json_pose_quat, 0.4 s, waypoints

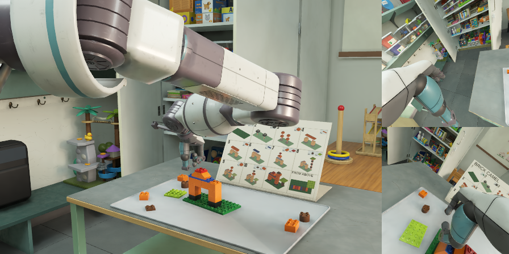R 815 -181 104, 5 -1 -100, 95 -30 5, 11, tips 25 36 133, 26 80 135, 9 55 90. L 683 236 466, 0 0 -100, -93 -37 0, 119, tips 22 14 152, 30 -130 154, 6 -130 154. Camera -559 -514 522, 96 23 -18, 24 -97 -1
{"right": {"position": [0.815, -0.181, 0.104], "rotation": [0.019, 0.805, 0.593, 0.016], "gripper": 0.011, "thumb": [0.025, 0.036, 0.133], "index": [0.026, 0.080, 0.135], "middle": [0.009, 0.055, 0.090]}, "left": {"position": [0.683, 0.236, 0.466], "rotation": [0.003, -0.828, 0.560, 0.000], "gripper": 0.119, "thumb": [0.022, 0.014, 0.152], "index": [0.030, -0.130, 0.154], "middle": [0.006, -0.130, 0.154]}}

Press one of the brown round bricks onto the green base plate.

{"right": {"position": [0.887, -0.134, 0.036], "rotation": [0.016, 0.723, 0.691, 0.017], "thumb": [0.025, 0.036, 0.132], "index": [0.026, 0.081, 0.135], "middle": [0.009, 0.054, 0.092]}, "left": {"position": [0.683, 0.236, 0.465], "rotation": [0.002, -0.828, 0.561, 0.000]}}
